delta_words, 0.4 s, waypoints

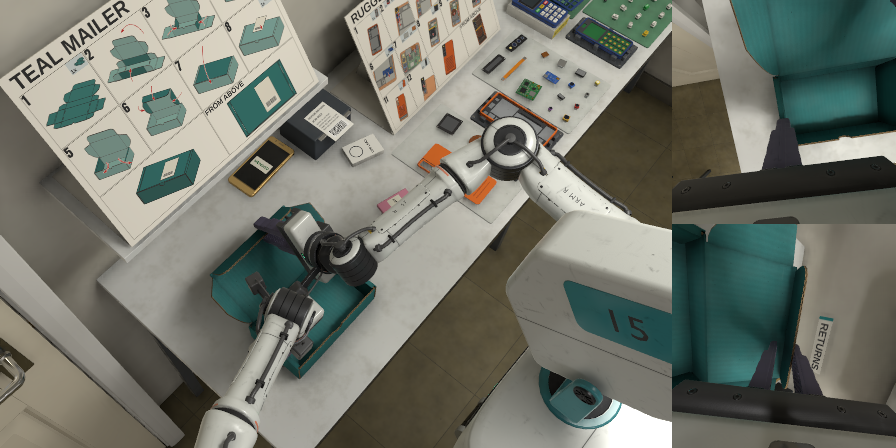R -130 1141 603, -61 59 53, -44 -80 39, 25. L -95 1206 391, -10 99 10, 67 0 74, 0. Base. Camera 2100, 0 88 48, 100 0 0

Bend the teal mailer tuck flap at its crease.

R right 7 up 11 near 5 tipnear 4 tipright 5 open 5 L down 9 near 1 tipaway 0
